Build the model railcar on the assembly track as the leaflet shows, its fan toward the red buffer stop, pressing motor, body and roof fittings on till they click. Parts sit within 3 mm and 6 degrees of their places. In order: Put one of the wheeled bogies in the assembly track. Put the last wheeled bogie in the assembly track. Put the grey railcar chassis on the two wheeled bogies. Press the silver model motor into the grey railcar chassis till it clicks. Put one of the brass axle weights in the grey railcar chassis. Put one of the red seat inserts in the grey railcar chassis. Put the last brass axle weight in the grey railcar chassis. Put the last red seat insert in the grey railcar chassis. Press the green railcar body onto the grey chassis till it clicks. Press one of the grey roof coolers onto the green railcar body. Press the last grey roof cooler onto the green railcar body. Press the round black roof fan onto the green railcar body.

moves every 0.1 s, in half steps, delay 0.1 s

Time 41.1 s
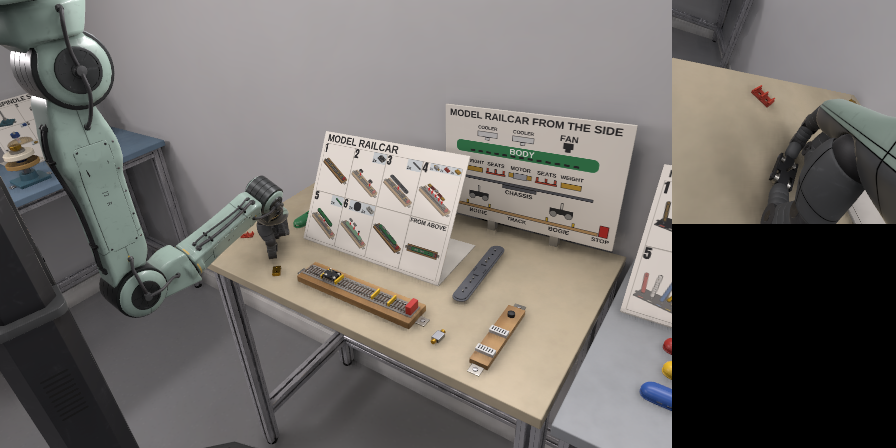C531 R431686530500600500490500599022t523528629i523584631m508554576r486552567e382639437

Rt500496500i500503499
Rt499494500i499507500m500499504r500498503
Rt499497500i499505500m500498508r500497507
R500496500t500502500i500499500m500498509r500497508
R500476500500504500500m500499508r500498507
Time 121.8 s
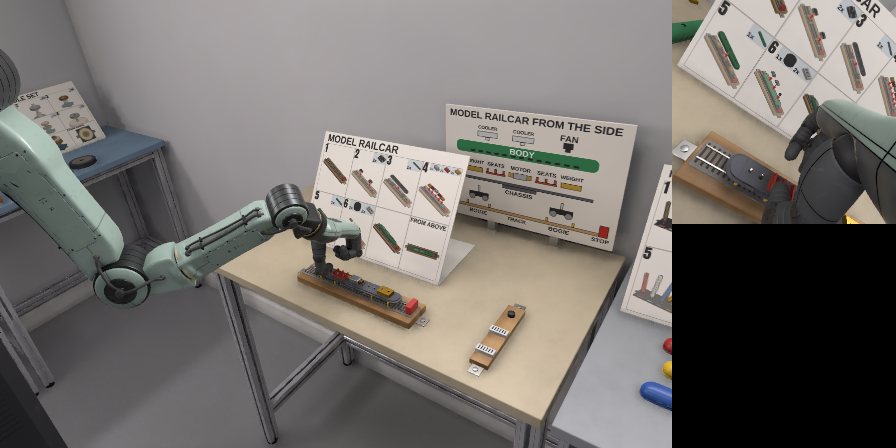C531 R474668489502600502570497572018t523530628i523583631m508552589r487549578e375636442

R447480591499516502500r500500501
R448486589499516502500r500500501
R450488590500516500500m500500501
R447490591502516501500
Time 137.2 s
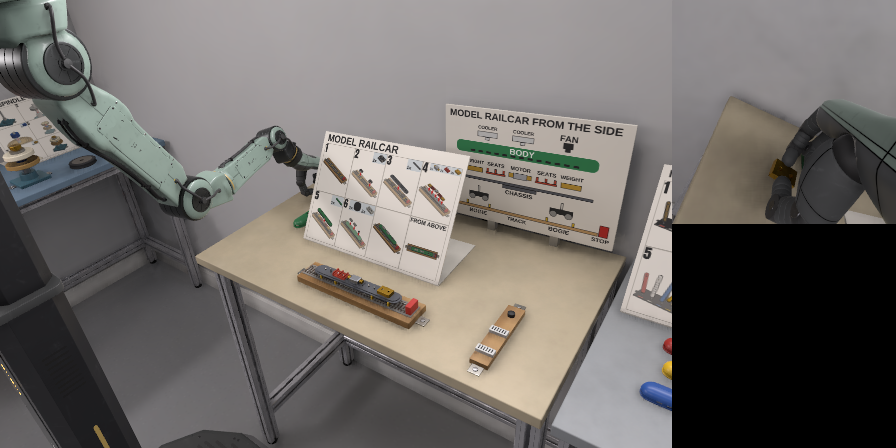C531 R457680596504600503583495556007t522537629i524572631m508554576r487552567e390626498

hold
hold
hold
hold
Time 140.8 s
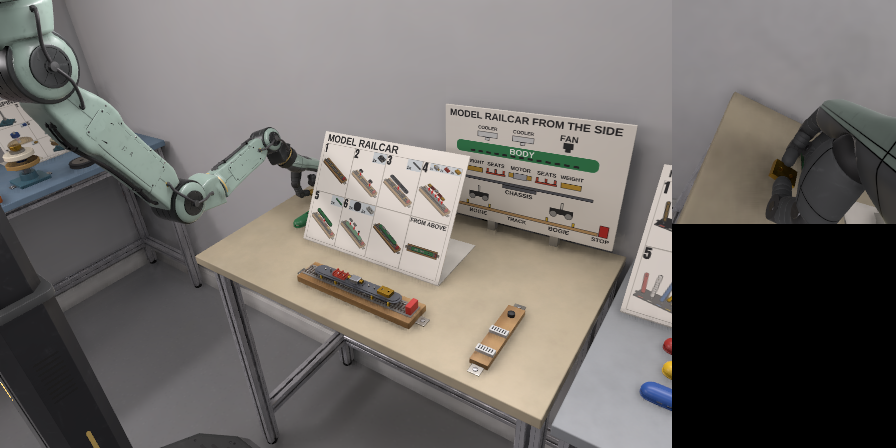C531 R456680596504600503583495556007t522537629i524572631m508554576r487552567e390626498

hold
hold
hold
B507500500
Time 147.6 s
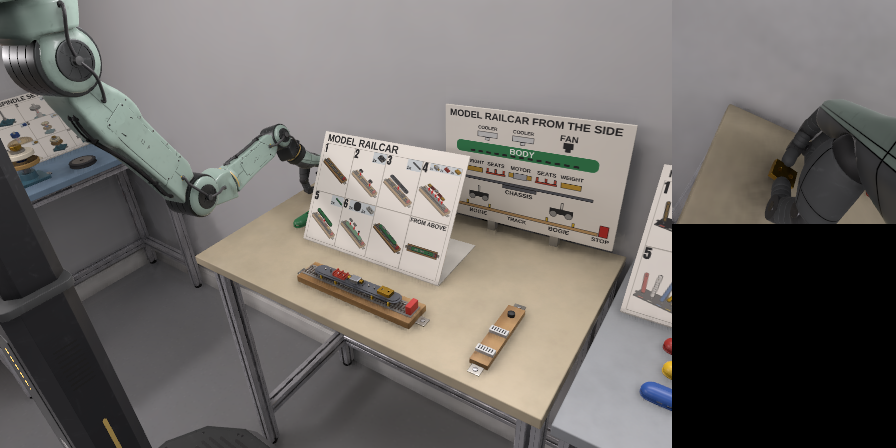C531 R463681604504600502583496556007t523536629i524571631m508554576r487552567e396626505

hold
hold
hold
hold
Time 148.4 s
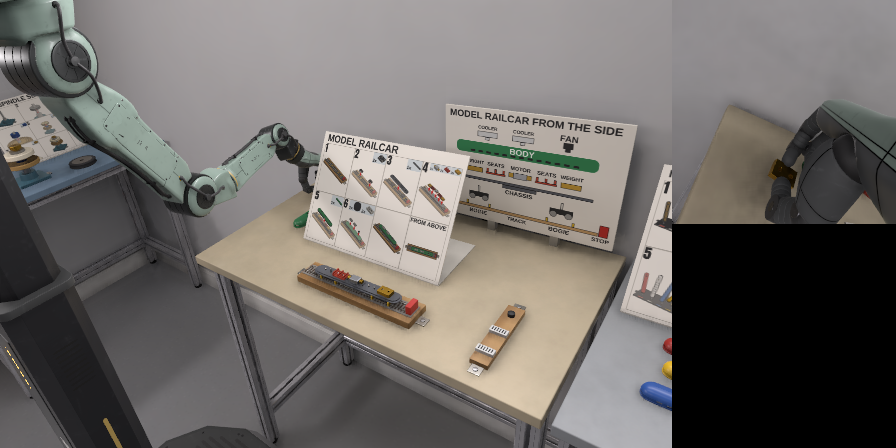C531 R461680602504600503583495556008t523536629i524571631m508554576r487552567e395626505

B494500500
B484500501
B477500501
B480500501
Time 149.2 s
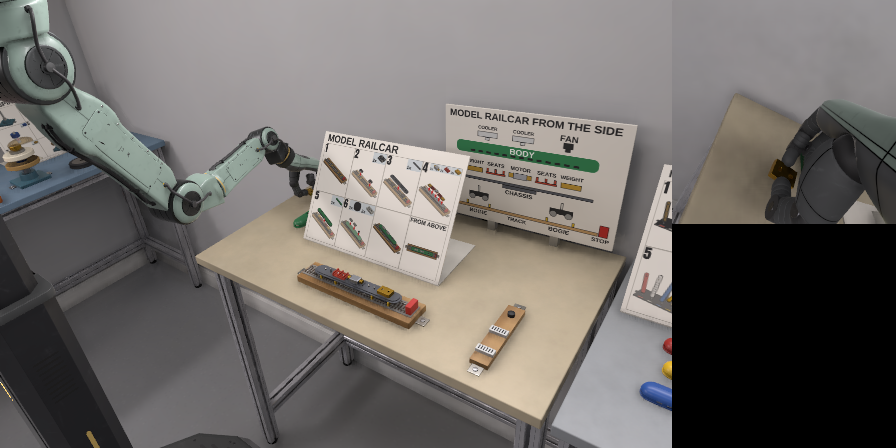C531 R456680596504600503583495556008t523536629i524571631m508554576r487552567e390626499

hold
hold
hold
Rt500506497i501494497
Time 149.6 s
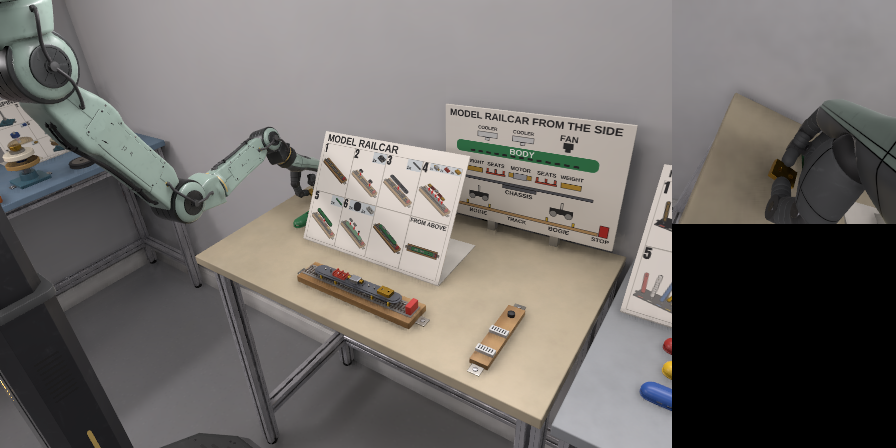C531 R456680596504600503583495556008t523536629i524571631m508554576r487552567e390626499

hold
hold
B502500500
B510500500
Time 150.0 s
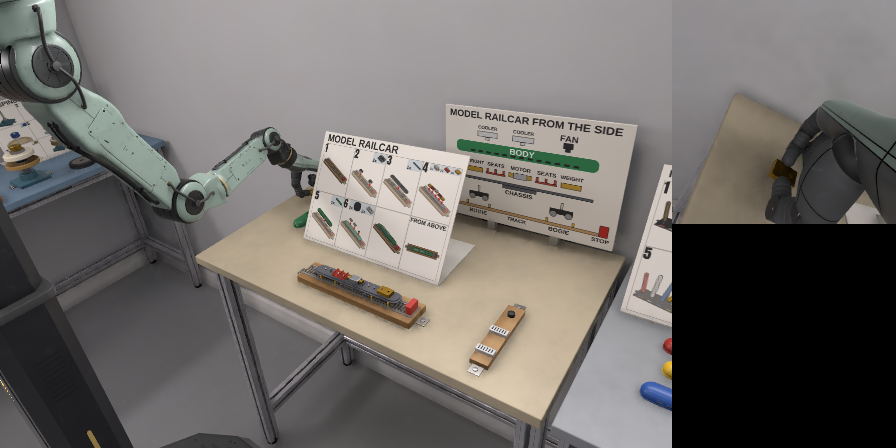C531 R456680596504600503583495556007t522536629i524572631m508554576r487552567e390626499

B520500500
B523500499
B515500499
hold
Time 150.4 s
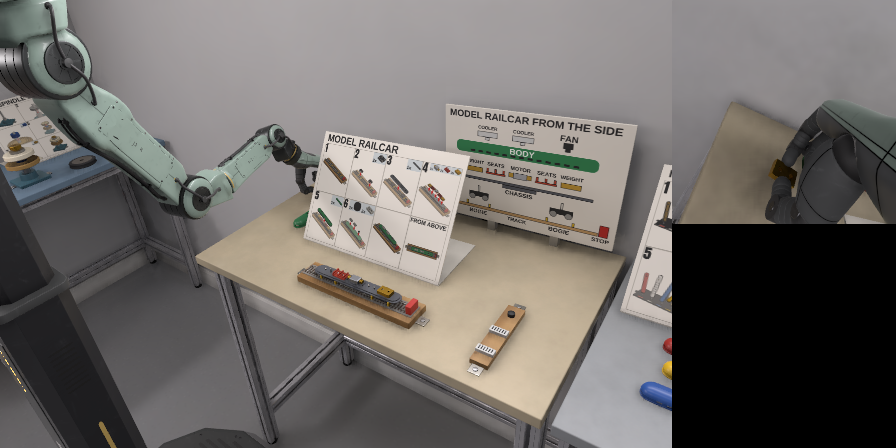C531 R462681603504600502583495556007t522536629i524572631m508554576r487552567e395626505

hold
hold
hold
hold
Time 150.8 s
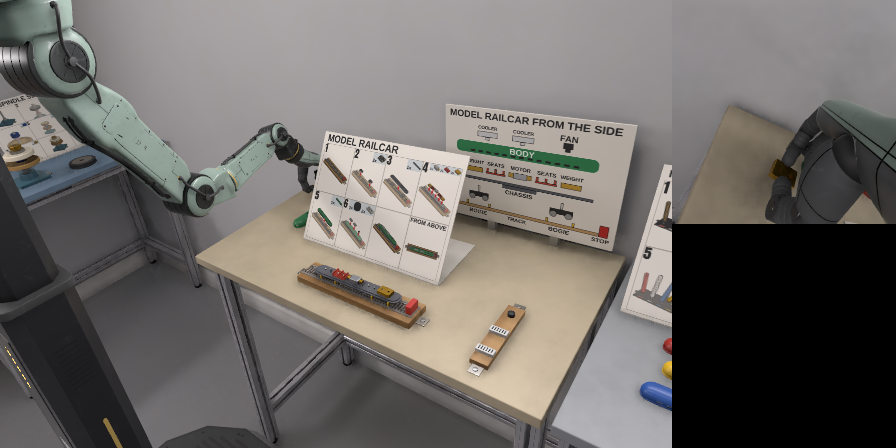C531 R461679602504600503583495556007t522536629i524572631m508554576r487552567e395626505

hold
hold
hold
hold
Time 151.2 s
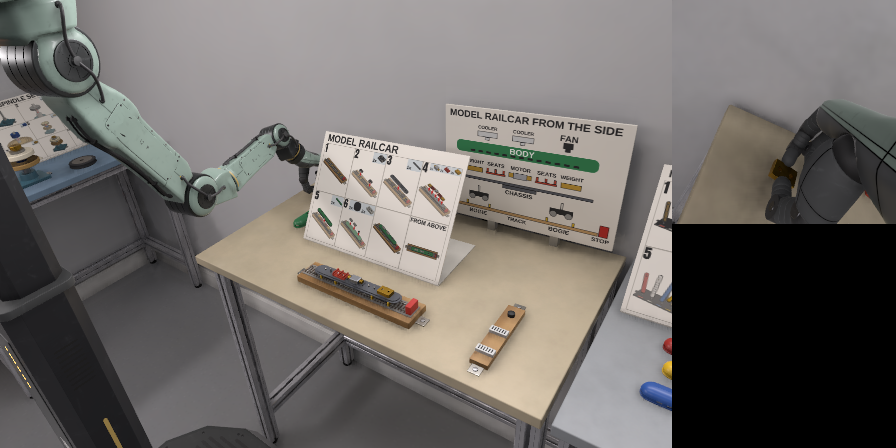C531 R461680603504600503583495556007t522536629i524572631m508554576r487552567e395626505

hold
B496500500
B486500499
B477500498
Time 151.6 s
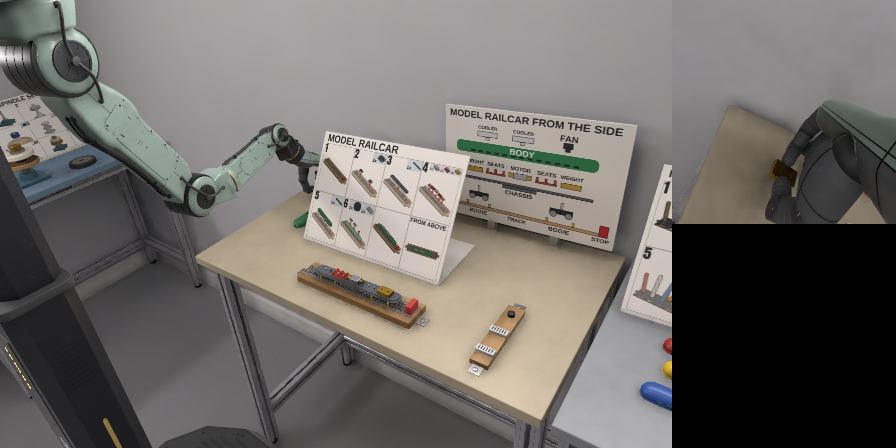C531 R461681601504600502583496556007t522536629i524572631m508554576r487552567e394626503

B478500498
B488500499
hold
hold
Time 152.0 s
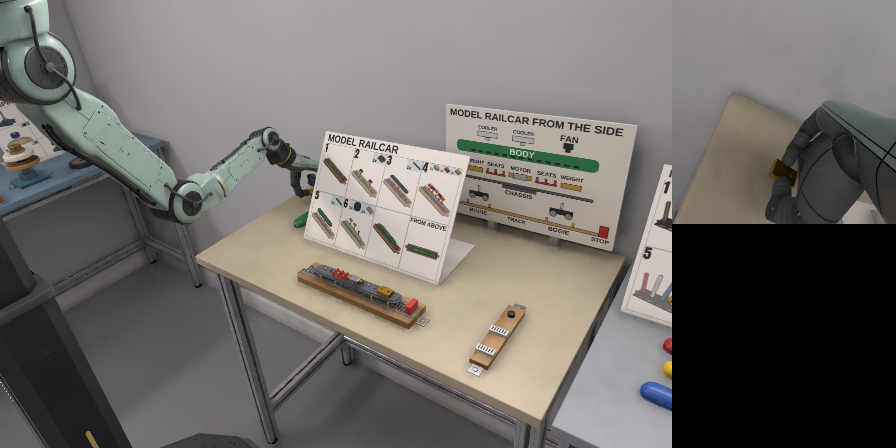C531 R456679595504600503583495556007t522536629i524572631m508554576r487552567e390626498

hold
hold
hold
hold
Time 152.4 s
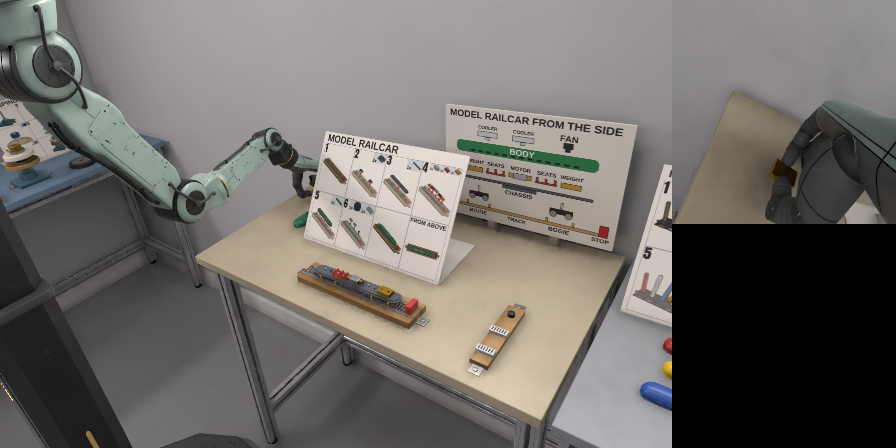C531 R457680596504600503583495556007t522536629i524572631m508554576r487552567e390626498

hold
hold
hold
hold
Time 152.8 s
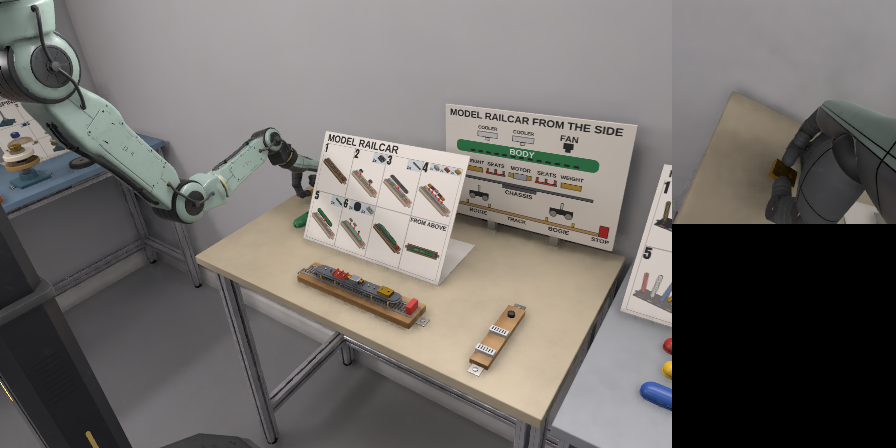C531 R457680596504600503583495556007t522536629i524572631m508554576r487552567e390626498

B507500500
B517500500
B523500499
B519500499
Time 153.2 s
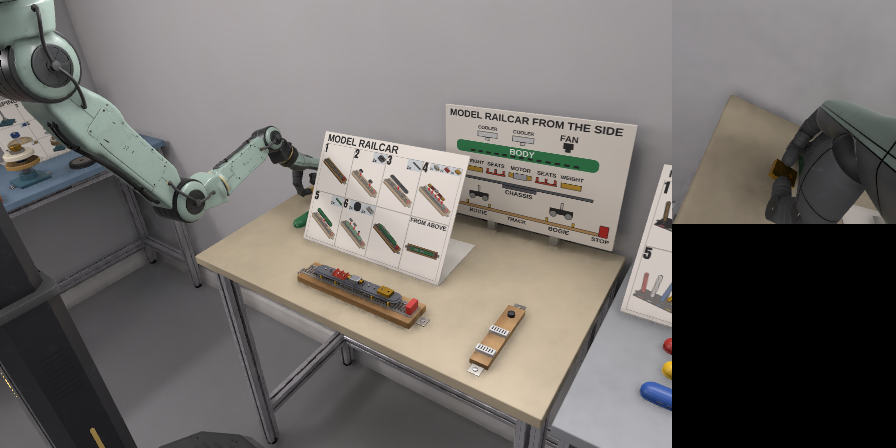C531 R459679599504600503583495556007t522536629i524572631m508554576r487552567e394626503

hold
hold
hold
hold
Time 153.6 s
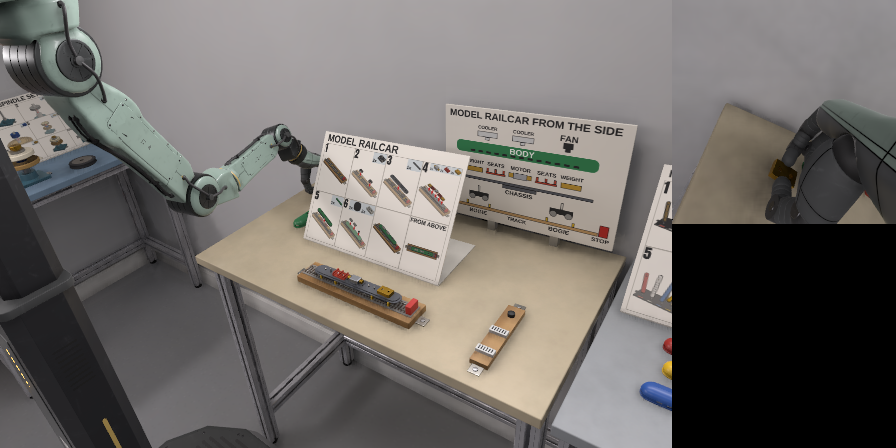C531 R462680602504600503583495555007t522536629i524572631m508554576r487552567e396626504

hold
hold
hold
hold
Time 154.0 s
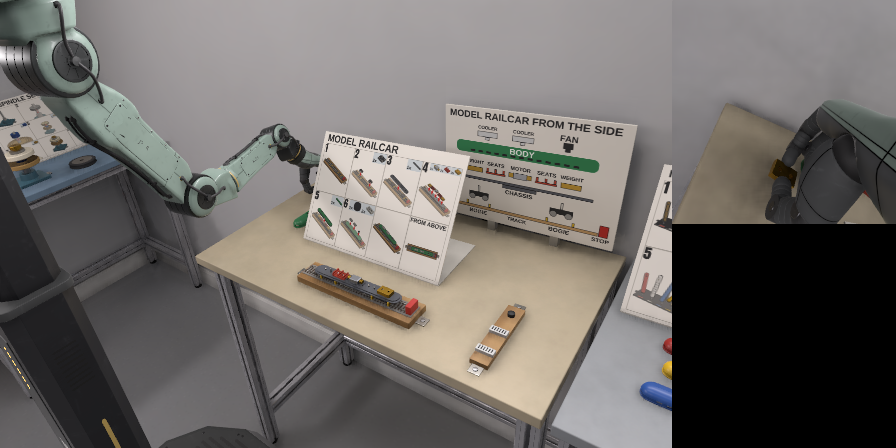C531 R463681602504600502583495555007t522536629i524572631m508554576r487552567e396626504

hold
hold
B498500500
B489500500
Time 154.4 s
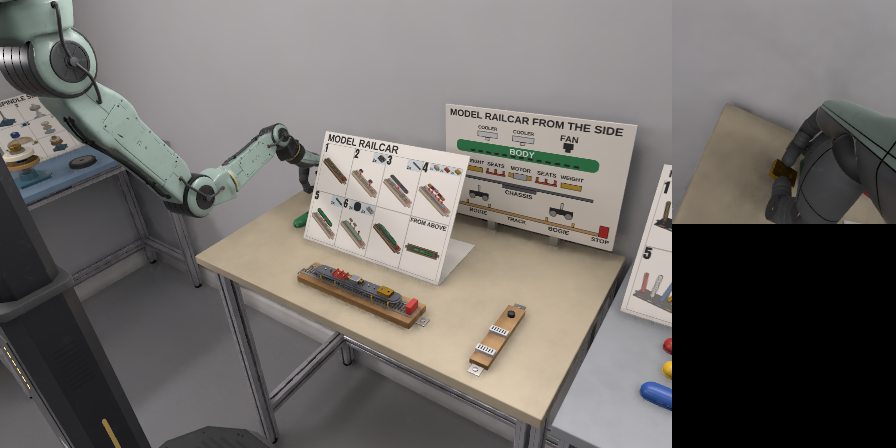C531 R462680602504600503583495555007t522536629i524572631m508554576r487552567e395626504

B479500501
B477500501
B486500501
hold
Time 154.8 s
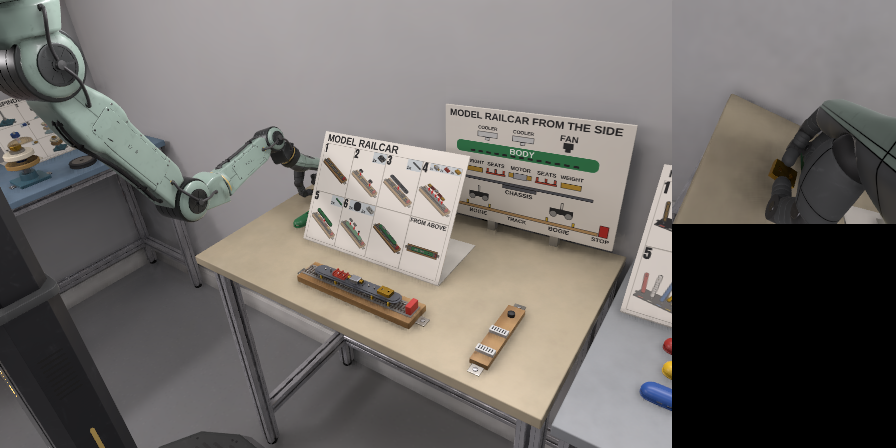C531 R456679595504600503583495556007t522536629i524572631m508554576r487552567e390626498

hold
hold
hold
hold
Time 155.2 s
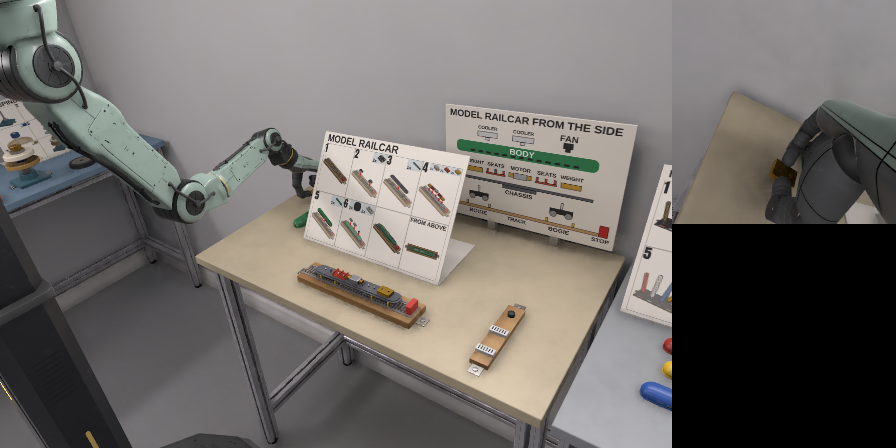C531 R457681596504600502583496556007t522536629i524572631m508554576r487552567e390626498

hold
hold
hold
hold
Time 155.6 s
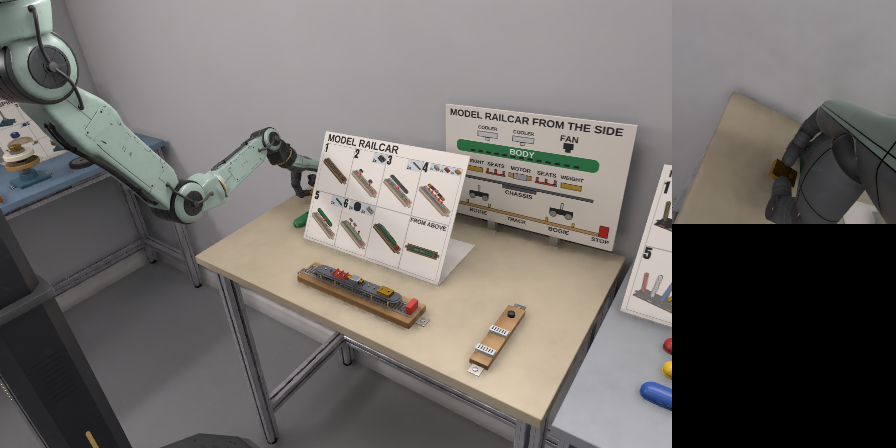C531 R457680596504600503583495556007t522536629i524572631m508554576r487552567e390626498

hold
B505500500
B515500500
B523500499
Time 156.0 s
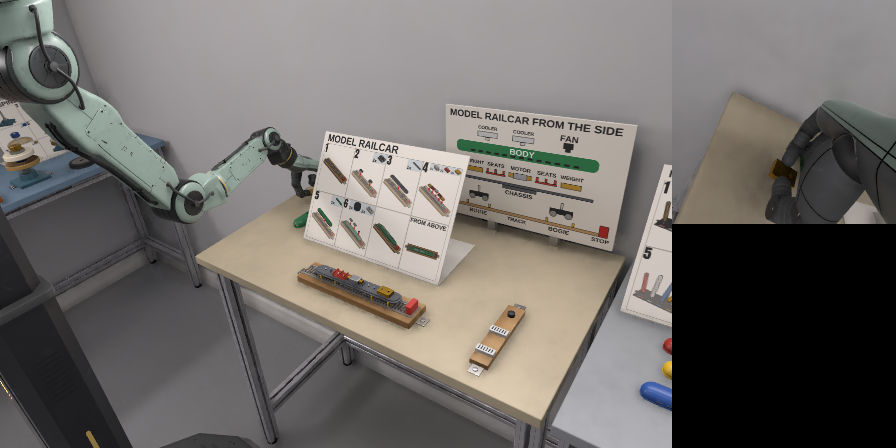C531 R457679596504600503583495556007t522536629i524572631m508554576r487552567e392626500

B521500499
hold
hold
hold
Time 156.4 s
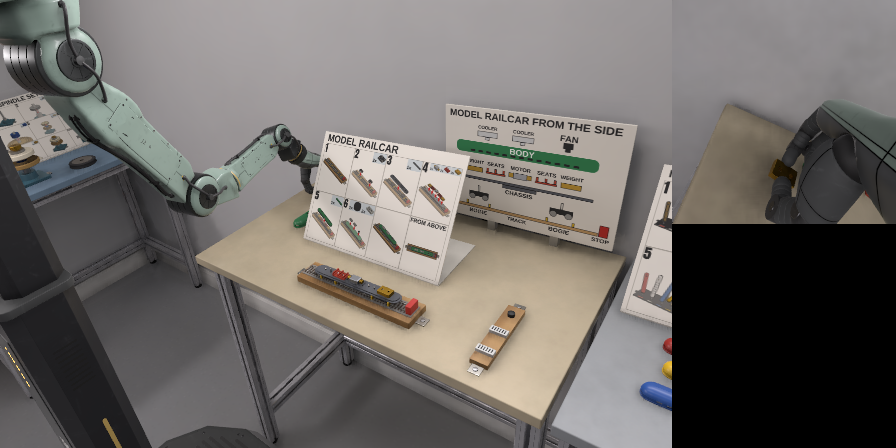C531 R463681603504600502583496555007t522536629i524572631m508554576r487552567e396626505

hold
hold
hold
hold
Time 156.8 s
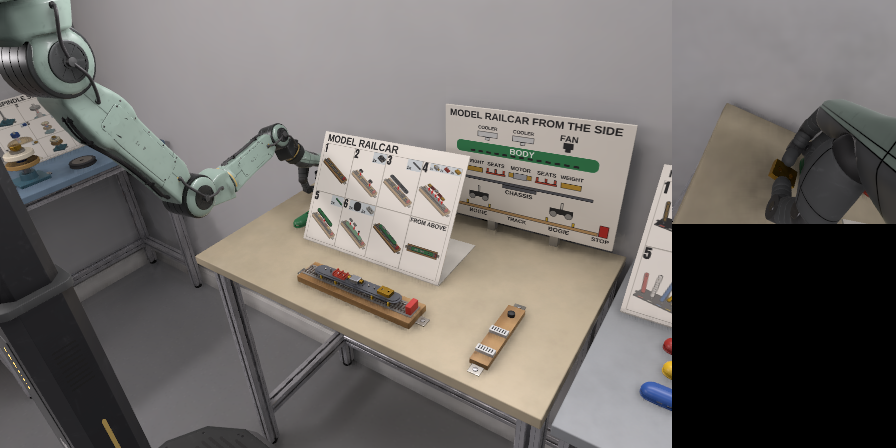C531 R462680602504600503583495555007t522536629i524572631m508554576r487552567e395626504

hold
hold
hold
B499500500
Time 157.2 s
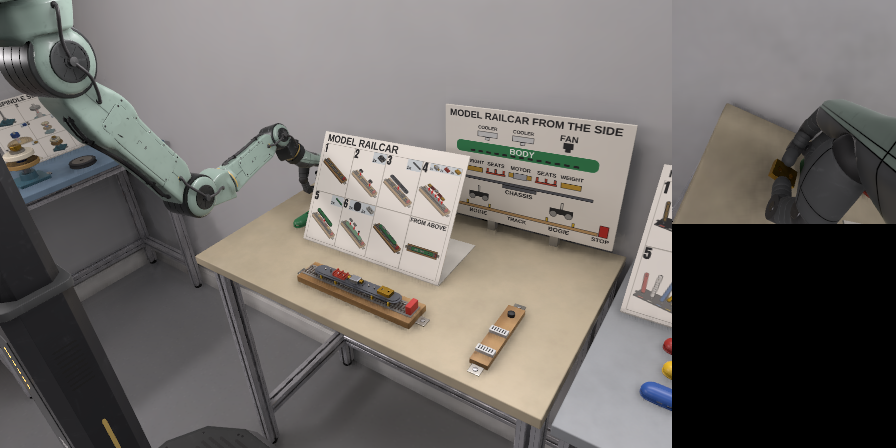C531 R462680602504600503583495555007t522536629i524572631m508554576r487552567e395626504

B491500500
B481500501
B477500501
B484500501
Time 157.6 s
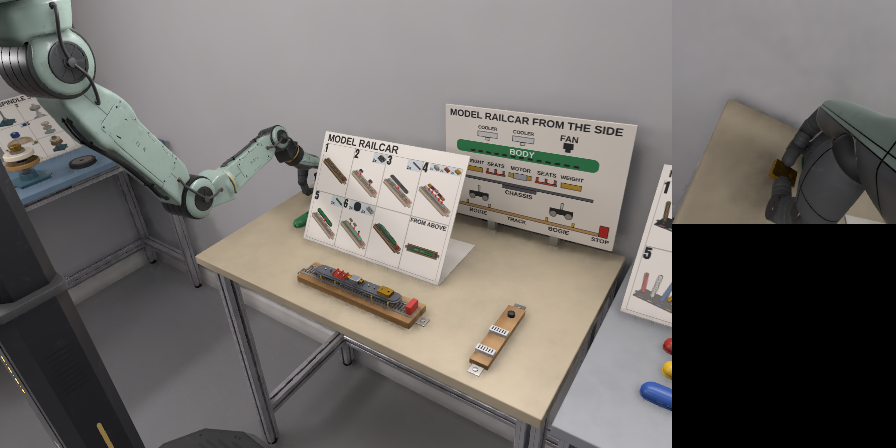C531 R459681598504600502583496556007t522536629i524572631m508554576r487552567e391626499

hold
hold
hold
hold
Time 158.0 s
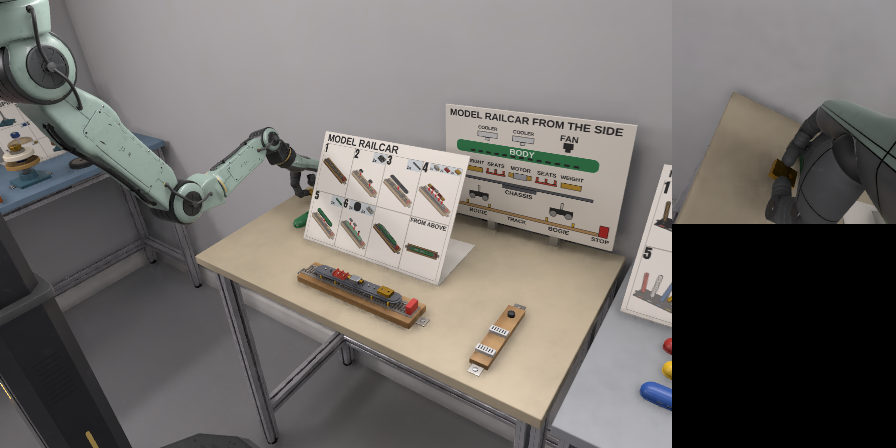C531 R457681596504600502583496556007t522536629i524572631m508554576r487552567e390626498

hold
hold
hold
hold
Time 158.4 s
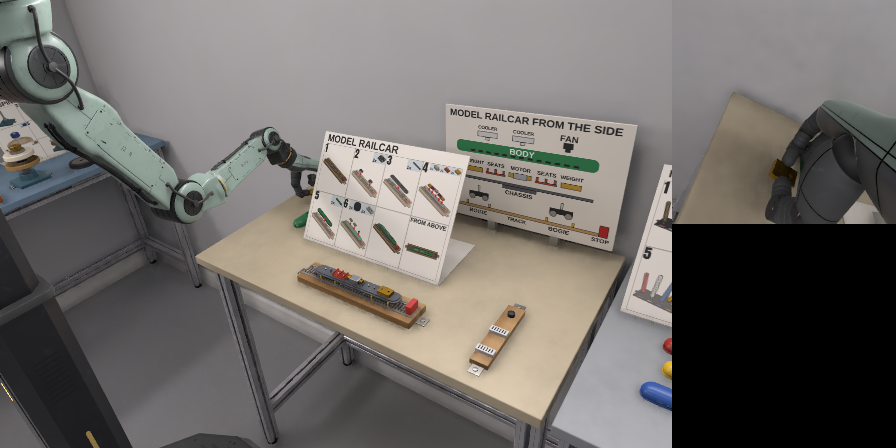C531 R456680595504600503583495556007t522536629i524572631m508554576r487552567e390626498

hold
hold
B503500500
B513500500
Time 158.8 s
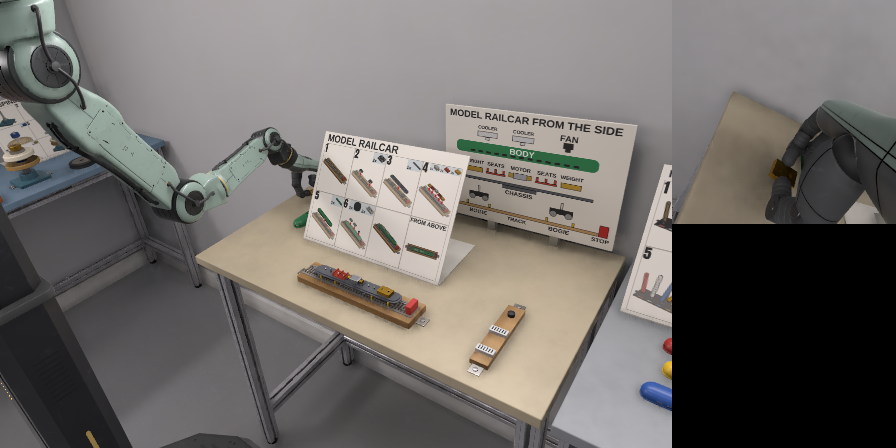C531 R457680596504600503583495556007t522536629i524572631m508554576r487552567e390626499

Ri501495498 B522500500
B522500500
B512500500
hold
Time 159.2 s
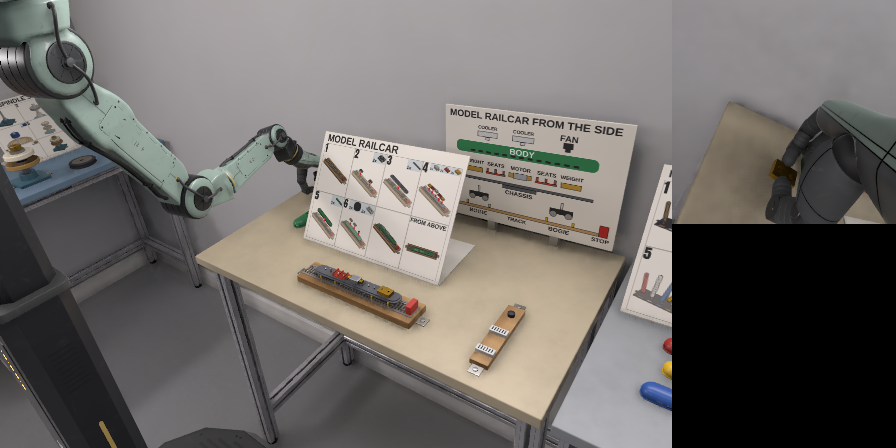C531 R462681603504600502583496556007t522537629i524572631m508554576r487552567e396626505

hold
hold
hold
hold
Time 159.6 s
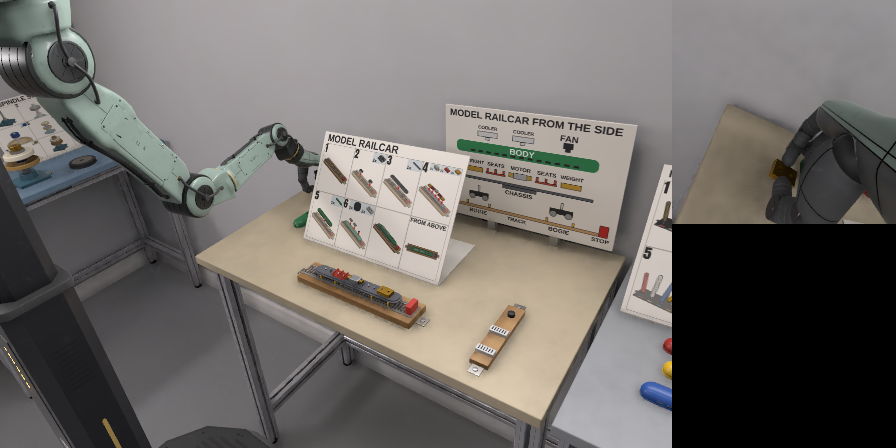C531 R461679602504600503583495556007t522537629i524572631m508554576r487552567e395626504

hold
hold
hold
hold
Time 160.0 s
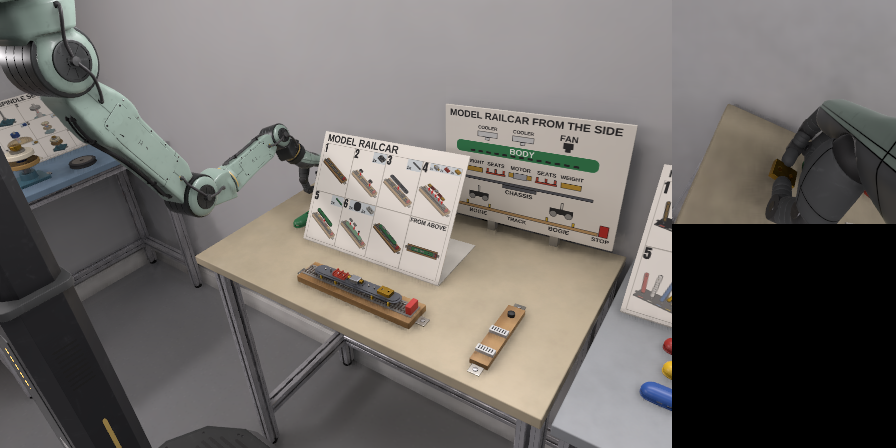C531 R462680602504600503583495556007t522537629i524572631m508554576r487552567e395626505

hold
B494500500
B484500501
B477500501
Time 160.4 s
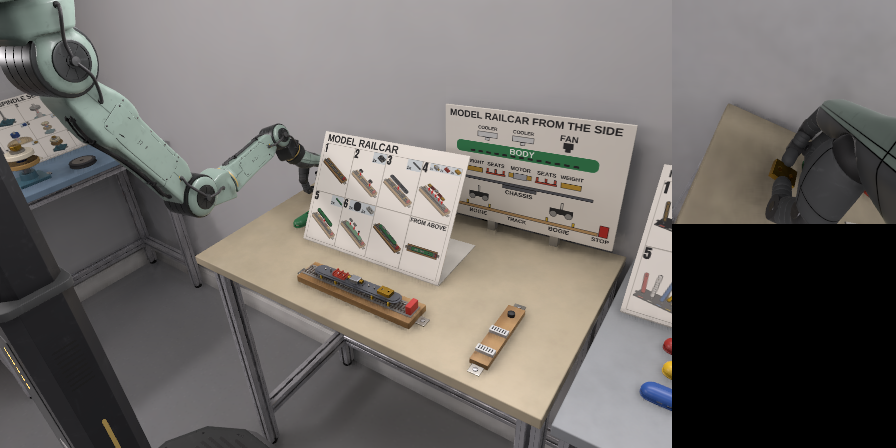C531 R461681601504600502583496556007t522537629i524572631m508554576r487552567e393626502

B480500501
hold
hold
hold
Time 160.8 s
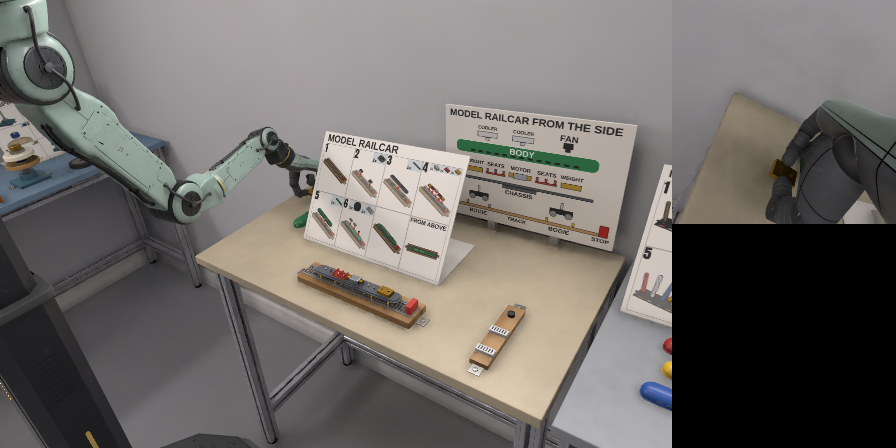C531 R455679595504600503583494556007t522537629i524572631m508554576r487552567e390626498

hold
hold
hold
hold
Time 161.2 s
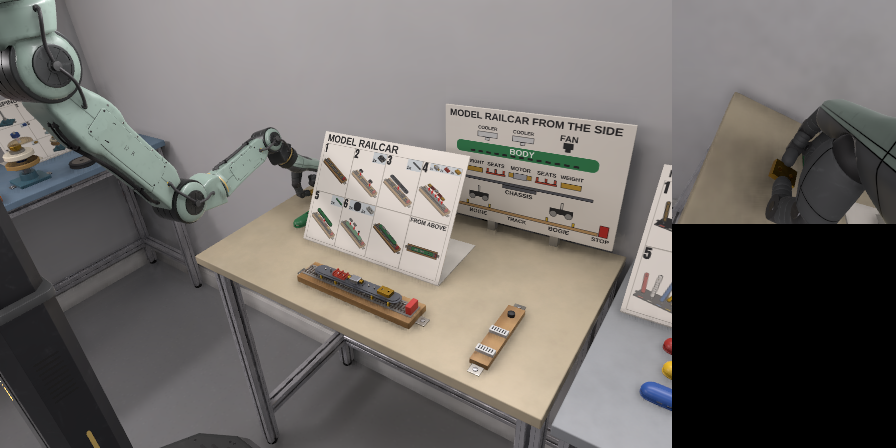C531 R456680596504600503583495556007t522537629i524572631m508554576r487552567e390626498

hold
hold
hold
B502500500
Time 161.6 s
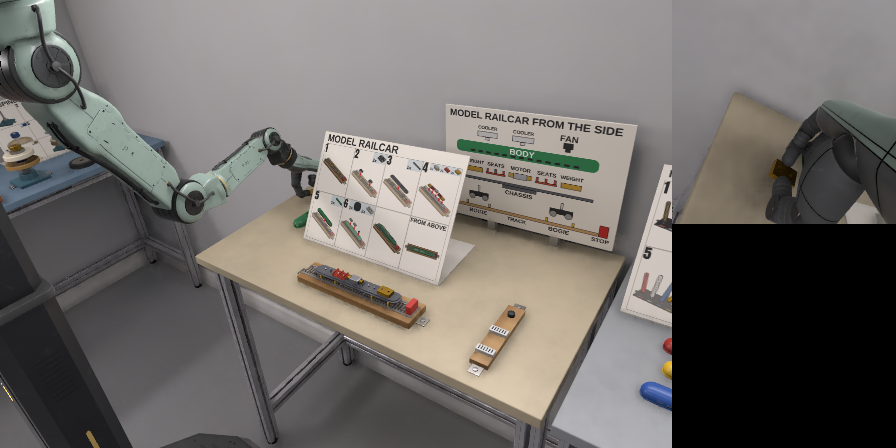C531 R456680596504600503583495556007t522537629i524572631m508554576r487552567e390626498

B510500500
B520500500
B523500499
B515500499
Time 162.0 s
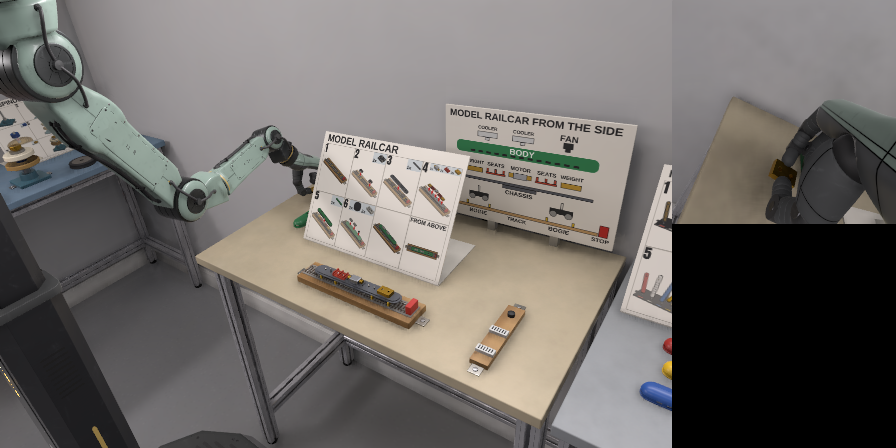C531 R460680600504600503583495556007t522537629i524572631m508554576r487552567e394626504

hold
hold
hold
hold
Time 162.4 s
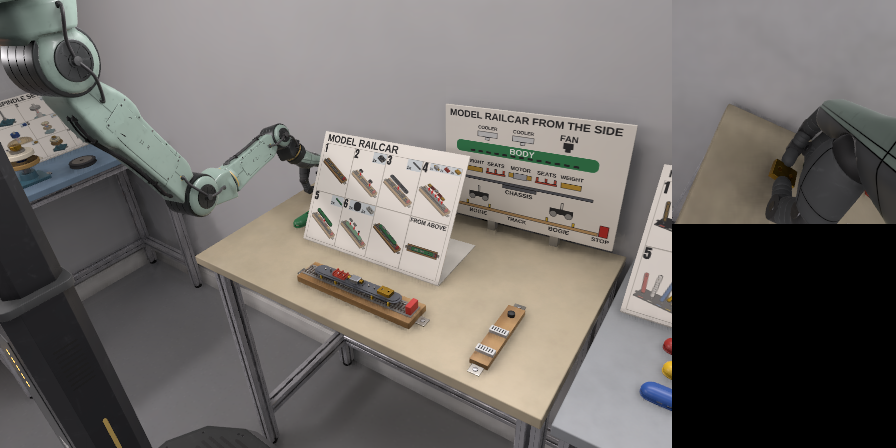C531 R461679602504600503583495556007t522537629i524572631m508554576r487552567e395626505

hold
hold
hold
hold
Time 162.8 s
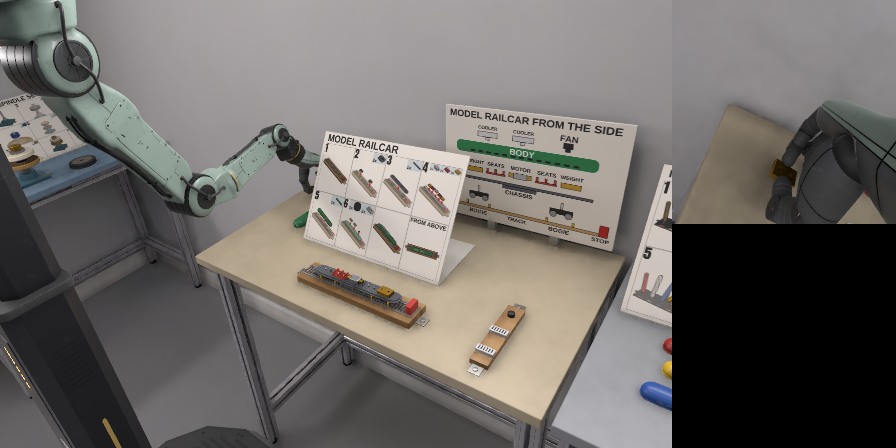C531 R462680603504600502583495556007t522537629i524572631m508554576r487552567e395626505

hold
hold
B496500500
B486500500
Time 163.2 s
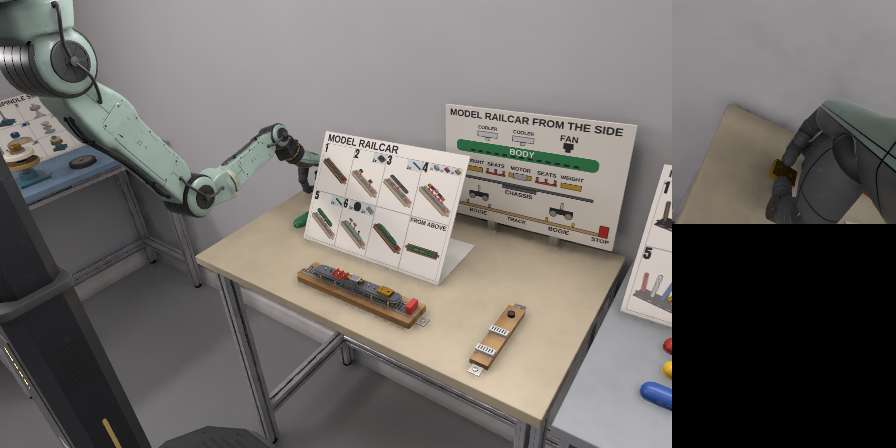C531 R462680602504600503583495556007t522537629i524572631m508554576r487552567e395626504

B477500501
B478500501
hold
hold
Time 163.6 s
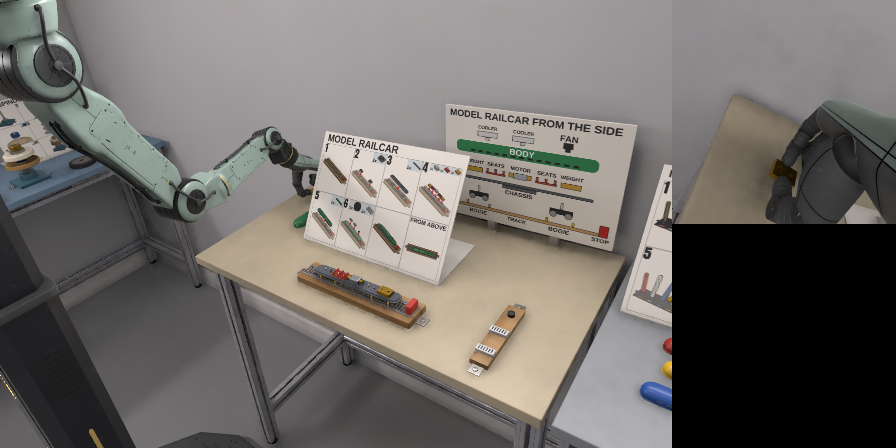C531 R455679595504600503583495556007t522537629i524572631m508554576r487552567e390626498

hold
hold
hold
hold
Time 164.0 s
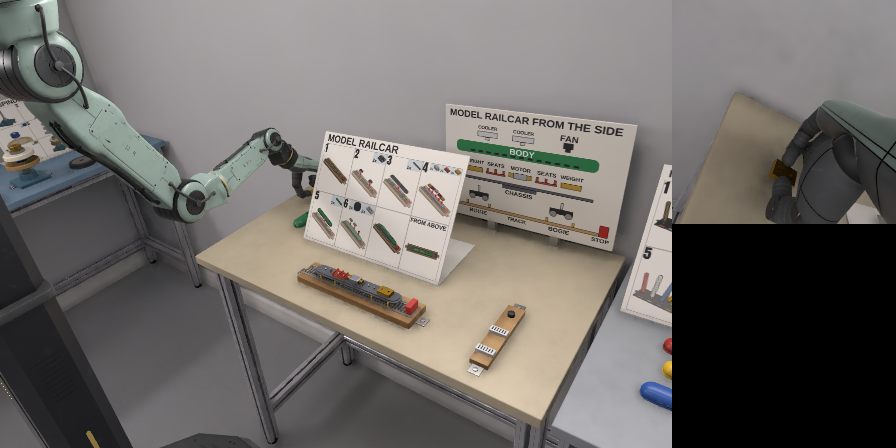C531 R457681597504600502583496556007t522537629i524572631m508554576r487552567e390626498

hold
hold
hold
hold
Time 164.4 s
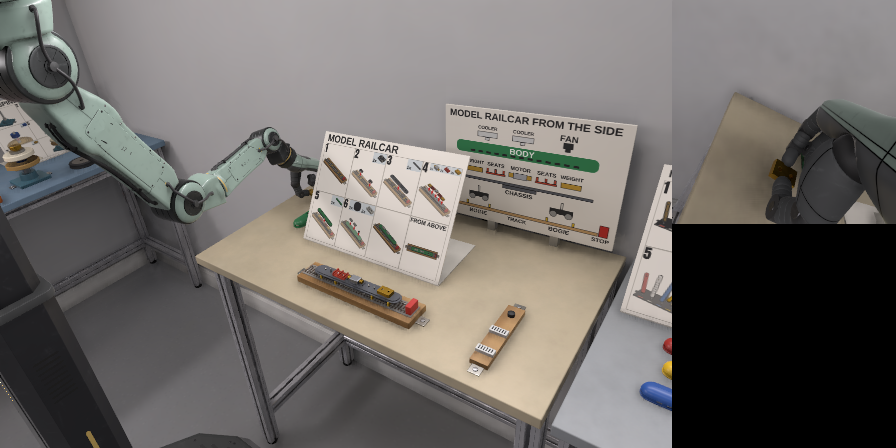C531 R456680596504600503583495556007t522537629i524572631m508554576r487552567e390626498

B501500500
B508500500
B518500500
B523500499
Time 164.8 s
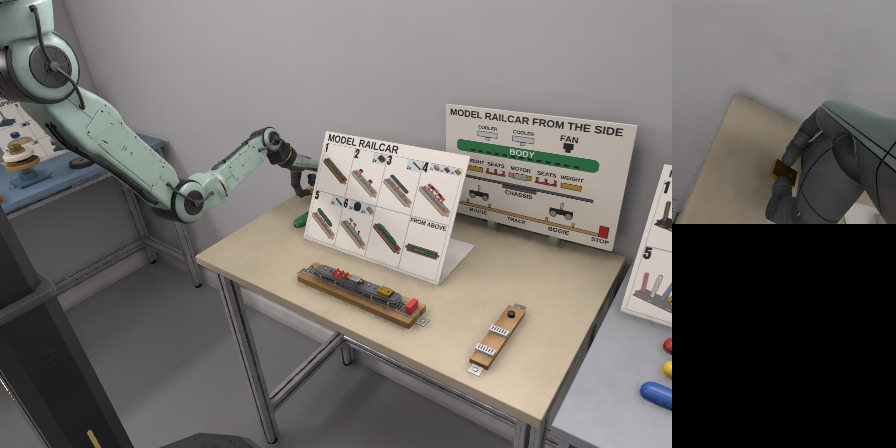C531 R457679597504600503583495556007t522537629i524572631m508554576r487552567e392626501

B518500499
hold
hold
hold
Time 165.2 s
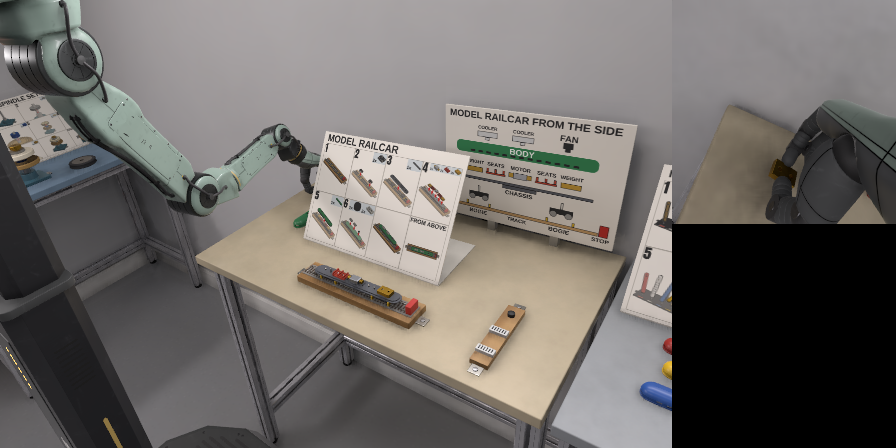C531 R462681603504600502583496556007t522537629i524572631m508554576r487552567e396626505

hold
hold
hold
hold
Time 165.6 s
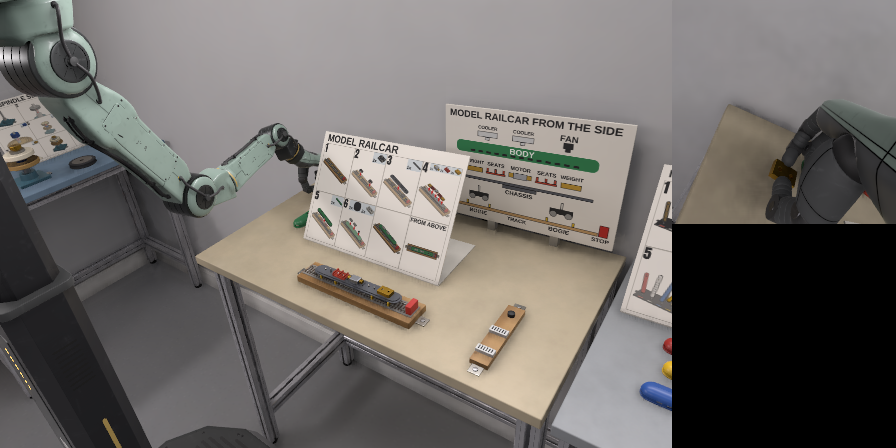C531 R462680603504600503583495556007t522537629i524572631m508554576r487552567e395626505

hold
hold
hold
B497500500
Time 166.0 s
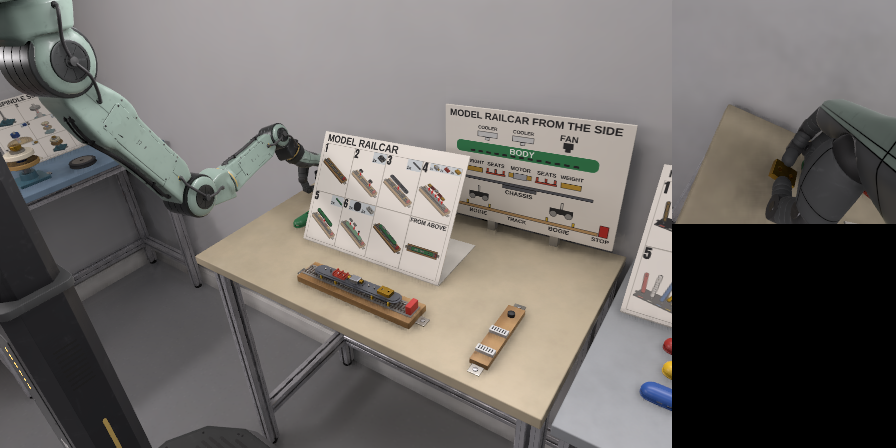C531 R461680602504600503583495556007t522537629i524572631m508554576r487552567e395626505

B488500500
B479500501
B478500501
B487500501
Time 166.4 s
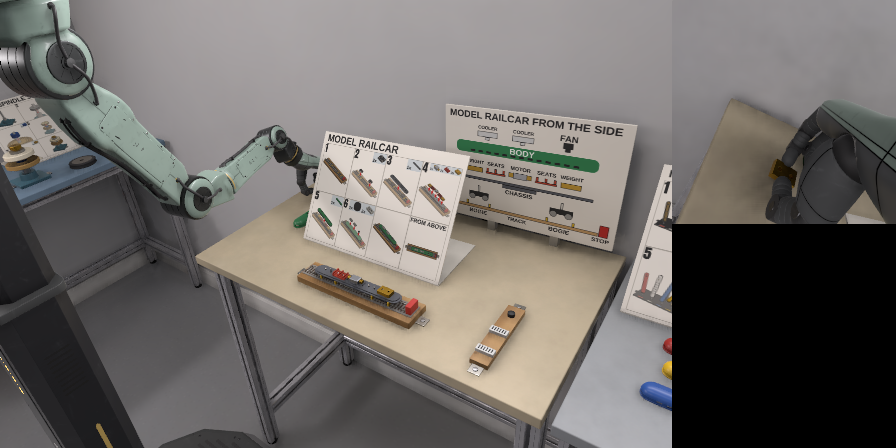C531 R458680598504600502583495556007t522537629i524572631m508554576r487552567e391626499

hold
hold
hold
hold
